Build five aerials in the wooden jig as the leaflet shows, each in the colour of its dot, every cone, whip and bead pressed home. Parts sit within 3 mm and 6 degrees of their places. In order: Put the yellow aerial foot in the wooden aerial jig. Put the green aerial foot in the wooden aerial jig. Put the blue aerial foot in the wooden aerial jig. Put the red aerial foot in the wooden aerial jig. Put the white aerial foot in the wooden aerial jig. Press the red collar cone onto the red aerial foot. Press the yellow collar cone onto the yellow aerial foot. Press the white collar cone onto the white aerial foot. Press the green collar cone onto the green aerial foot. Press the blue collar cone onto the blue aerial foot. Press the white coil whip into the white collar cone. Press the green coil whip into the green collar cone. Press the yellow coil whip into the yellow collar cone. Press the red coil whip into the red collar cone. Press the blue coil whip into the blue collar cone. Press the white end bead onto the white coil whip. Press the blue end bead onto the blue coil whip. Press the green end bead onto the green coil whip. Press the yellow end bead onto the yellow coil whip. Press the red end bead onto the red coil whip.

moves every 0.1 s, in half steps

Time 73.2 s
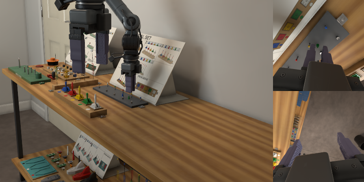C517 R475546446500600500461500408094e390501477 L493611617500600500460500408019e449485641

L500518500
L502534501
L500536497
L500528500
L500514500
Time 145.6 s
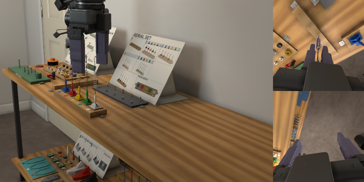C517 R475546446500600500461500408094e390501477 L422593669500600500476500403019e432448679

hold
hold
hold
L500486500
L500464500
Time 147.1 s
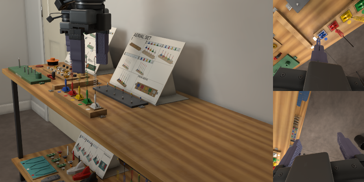C517 R475546446500600500461500408094e390501477 L424571636500600500476500403000e438438679

L504500468
L502502487
hold
L499500502
hold
hold
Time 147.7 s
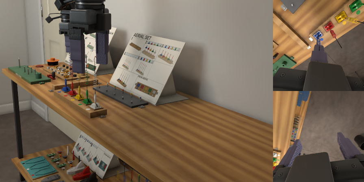C517 R475546446500600500461500408094e390501477 L424571631500600500476500403000e438440679

L481500506
L464502508
L467504508
L482504504
L493508502
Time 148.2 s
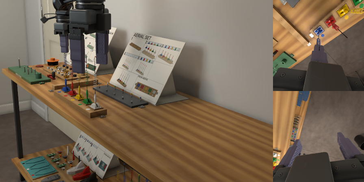C517 R475546446500600500461500408094e390501477 L418572633500600500476500403000e436441679

L497510500
L498512499
L500512500
L500508500
hold
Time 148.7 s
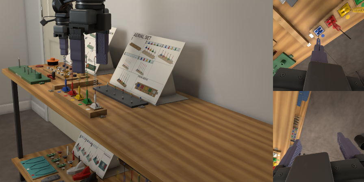C517 R475546446500600500461500408094e390501477 L418574633500600500476500403000e435443679

hold
L500514500
L500528500
L501528498
L500522500
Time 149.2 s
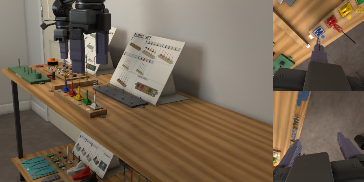C517 R475546446500600500461500408094e390501477 L418579633500600500476500403000e433447679

L500518500
L500516500
L500516500
L500514500
L500502500
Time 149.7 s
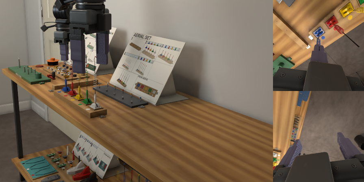C517 R475546446500600500461500408094e390501477 L418581633500600500476500403000e433449678

L500492500
L500492500
L500494500
hold
hold
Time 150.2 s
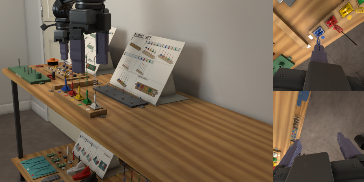C517 R475546446500600500461500408094e390501477 L418580633500600500476500403000e433448678

L500506500
L500510500
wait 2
L500502500
hold
L500502500500500500517
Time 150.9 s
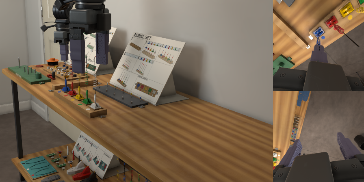C517 R475546446500600500461500408094e390501477 L418581633500600500476500403000e433449678

hold
hold
hold
hold
hold
L504500501
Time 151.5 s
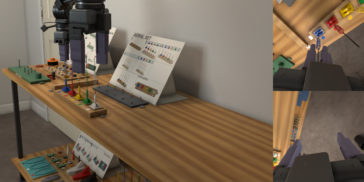C517 R475546446500600500461500408094e390501477 L418581633500600500476500403017e433449678

L527502500
L554506500
L578512512
L587520526
L588528542e520504493
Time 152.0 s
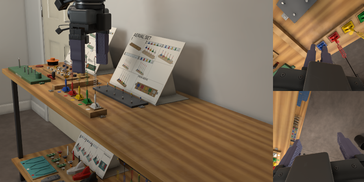C517 R475546446500600500461500408094e390501477 L436585637500600500476500403017e436448677

L582534550
L576538558
L568542562
L564546564
L559550565
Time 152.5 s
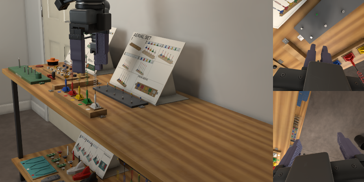C517 R475546446500600500461500408094e390501477 L456596654500600500476500403017e438454674

L555556564
L549562558
L534564542
L518560526
L506550512
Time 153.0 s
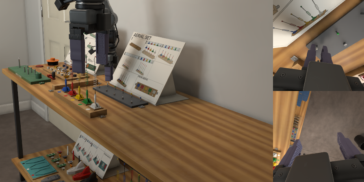C517 R475546446500600500461500408094e390501477 L465613665500600499476499403017e438471664

L502538504
L502520501
hold
hold
L499500502
hold
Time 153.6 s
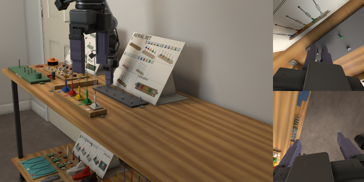C517 R475546446500600500461500408094e390501477 L465617666500600500476500403017e438477659

hold
hold
L500500500500500500483
hold
hold
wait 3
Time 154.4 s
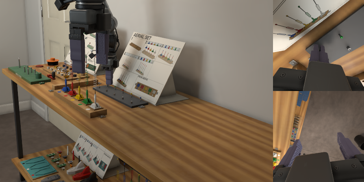C517 R475546446500600500461500408094e390501477 L465617666500600500476500403004e438477659

L500486493
L499464482
L499446457e508444540
L500438436e513440537
L498438417
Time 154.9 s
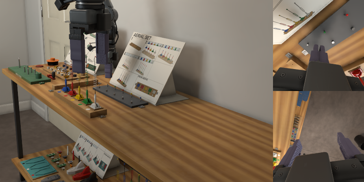C517 R475546446500600500461500408094e390501477 L465604655500600500476500403004e439466667

L496440410
L496442410
L499444410
L500444408
L498446407
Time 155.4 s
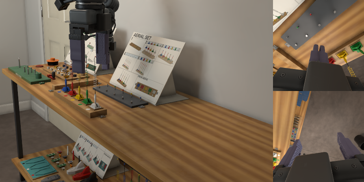C517 R475546446500600500461500408094e390501477 L464590632500600500476500403004e442458671

L498448407
L498448407
L499448406
L499450406
L498452404e523534465
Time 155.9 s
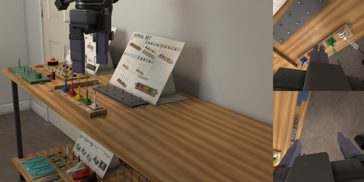C517 R475546446500600500461500408094e390501477 L464574604500600500476500403004e445462667

L498452404
L498454404
L498458404
L498470414
L500486436e527534443
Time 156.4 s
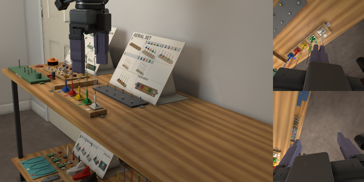C517 R475546446500600500461500408094e390501477 L463563579500600500476500403004e452475652

L498496462e521516464
L499500484e511504485
hold
hold
hold
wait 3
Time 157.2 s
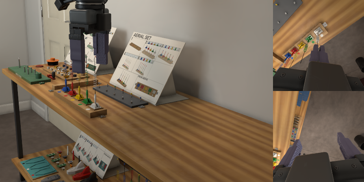C517 R475546446500600500461500408094e390501477 L463563576500600500476500403004e455477647

L496502502
L489506505
L490506503
L497506500
hold
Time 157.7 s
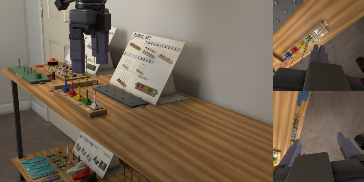C517 R475546446500600500461500408094e390501477 L462564576500600500476500403004e454477648

L500504500
L500508500
L500508500
L500504500
hold
hold
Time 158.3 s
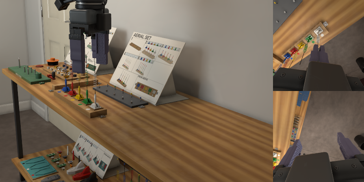C517 R475546446500600500461500408094e390501477 L462566576500600500476500403004e454477648

L500508500
L500516500
L499514502
hold
L497504500
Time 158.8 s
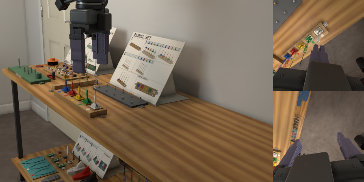C517 R475546446500600500461500408094e390501477 L462566576500600500476500403004e453477647

L497496500
L497494500
L500496500
hold
hold
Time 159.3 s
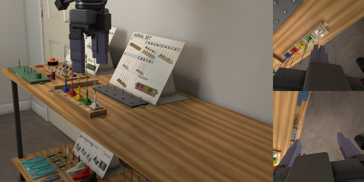C517 R475546446500600500461500408094e390501477 L462566576500600500476500403004e454477648

L500504500
L500506500
L500504500
hold
hold
L500502500500500500513
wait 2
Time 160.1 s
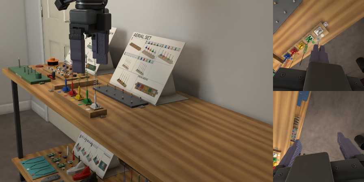C517 R475546446500600500461500408094e390501477 L462566576500600500476500403004e453477648

hold
hold
L498500499
L503492502
L510476507
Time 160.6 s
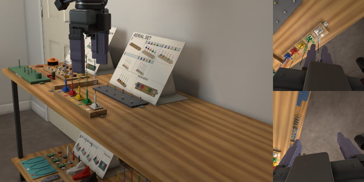C517 R475546446500600500461500408094e390501477 L462565577500600500476500403017e453477648

L527482520500502500500
L548512535
L562540548500502500500
L565556550500502500500
L565562547500502500500
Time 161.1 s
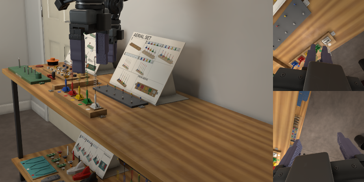C517 R475546446500600500461500408094e390501477 L477573587500600500474500403017e454473652

L563564546500504500500
L563568546
L561570545498502499500
L558570542500502497500
L558572542501504498500
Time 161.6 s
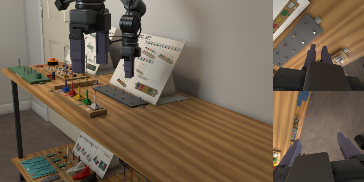C517 R475546446500600500461500408094e390501477 L492590599500600500472500404017e455477647

L557574541
L556576538498502499500
L547572534
L534566525501502498500
L519556514501502498500
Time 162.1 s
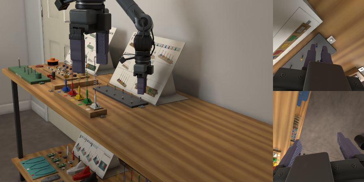C517 R475546446500600500461500408094e390501477 L506612609500600500469500405017e460485628

L508544506
L502528501
L500512500
hold
hold
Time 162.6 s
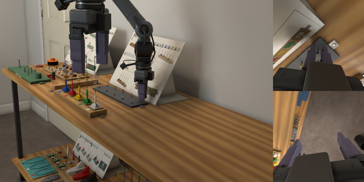C517 R475546446500600500461500408094e390501477 L507617609500600500469500405017e461488614

hold
hold
hold
hold
L500500500500500500483
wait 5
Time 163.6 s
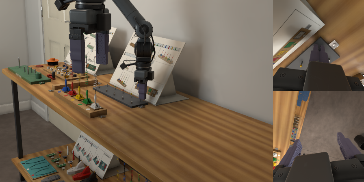C517 R475546446500600500461500408094e390501477 L507617609500600500469500405004e461488614

hold
hold
L496492499
L489478502
L482464504
L471458509e486474591
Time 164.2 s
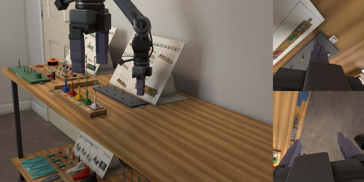C517 R475546446500600500461500408094e390501477 L504611610500600500469500405004e459486627

L451452513
L431446519
L422442522
L419442520
L416444520
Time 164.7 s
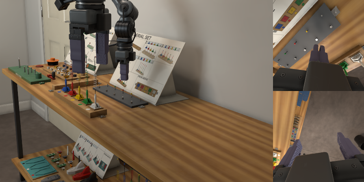C517 R475546446500600500461500408094e390501477 L484596615501600500469500405004e450474654

L412446522
L412446522
L415446522e484434553
L414446524e489430546
L411448524
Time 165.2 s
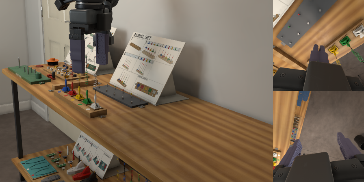C517 R475546446500600500461500408094e390501477 L460580622500600500469500405004e444457670

L409450523
L411452524
L411452524
L409454523
L411456524
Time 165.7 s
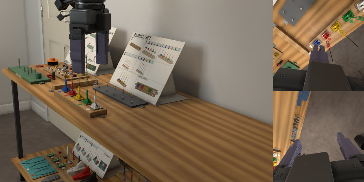C517 R475546446500600500461500408094e390501477 L437568628500600500469500405004e442439678

L414462524
L431478519
L453494513
L476500505
hold
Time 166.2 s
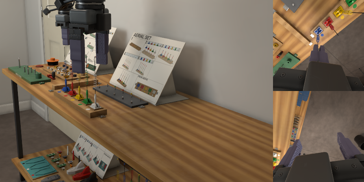C517 R475546446500600500461500408094e390501477 L421563632500600500469500405004e440433679

hold
hold
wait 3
L496502502
L492506504
L493506502
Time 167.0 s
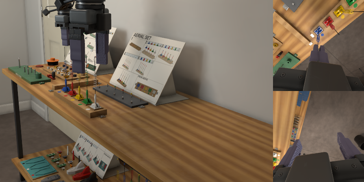C517 R475546446500600500461500408094e390501477 L420564632500600500469500405004e440434679

L497506500
L500506500
L500506500
L500506500
L500506500
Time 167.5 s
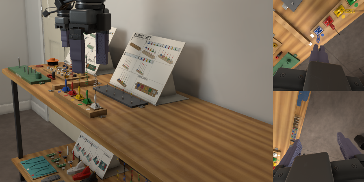C517 R475546446500600500461500408094e390501477 L420565632500600500469500405004e440435679

L500504500
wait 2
L500500500
L500496500
L500494500
hold
L500500500
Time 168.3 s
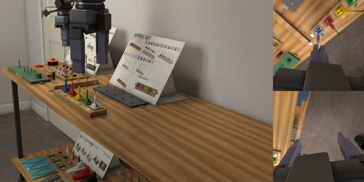C517 R475546446500600500461500408094e390501477 L420564632500600500469500405004e440434679

L498504499
L500506500
L499508502
hold
L500504500
hold
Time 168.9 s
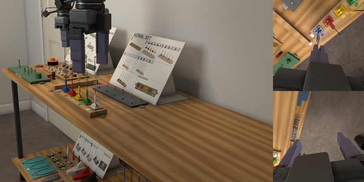C517 R475546446500600500461500408094e390501477 L420565632500600500469500405004e440435679

hold
L500500500
L500496500
L500494500
hold
L500500500
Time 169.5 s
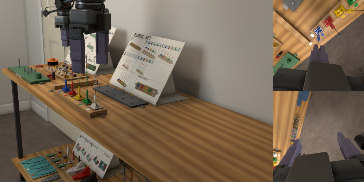C517 R475546446500600500461500408094e390501477 L420564632500600500469500405004e440434679

L500504500
L500506500
L500508500
hold
hold
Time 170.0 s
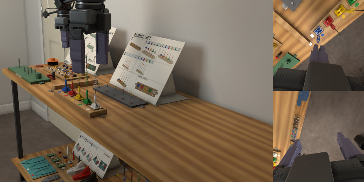C517 R475546446500600500461500408094e390501477 L420566632500600500469500405004e439436679

hold
L500508500
L500514500
L501514498
L501510498
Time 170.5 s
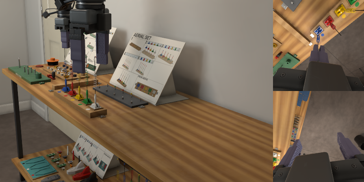C517 R475546446500600500461500408094e390501477 L420566632500600500469500405004e439436679

L501502498
L500496500
L500494500
hold
hold
